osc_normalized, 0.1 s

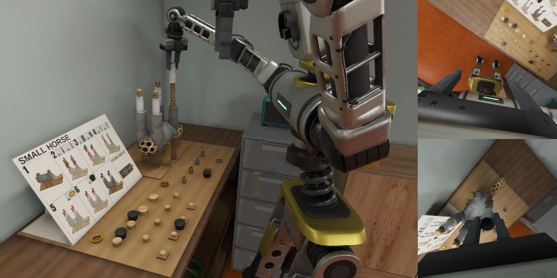R 424 -609 433, 10 -14 -98, -80 -61 0, 29. L 274 56 582, 0 0 -100, 0 -100 0, 110. Base. Camera 333 674 648, -6 -92 -40, -100 5 3

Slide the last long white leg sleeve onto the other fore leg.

[0.000, 0.000, -0.039, -0.003, -0.006, 0.001, 0.52, 0.000, 0.000, 0.000, 0.000, 0.000, 0.000, -1.00, 0.000, 0.000, 0.000]
